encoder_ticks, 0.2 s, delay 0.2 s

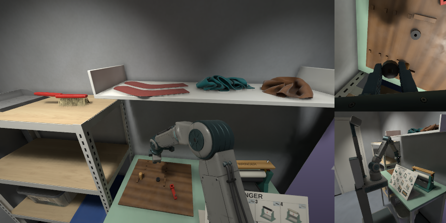R joints -15 36 21 98 -26 28 -55, 592 305 193, 32 18 -93, -90 -23 -36, 27. Torso joints 613. Base. Camera 15 161 808, 90 10 -42, 11 -99 0
1882,2456,2288,3162,1748,2371,1425,27,613,0,0,2048

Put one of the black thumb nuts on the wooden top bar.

2082,2373,2376,3255,1695,2358,1126,1,613,0,0,2048
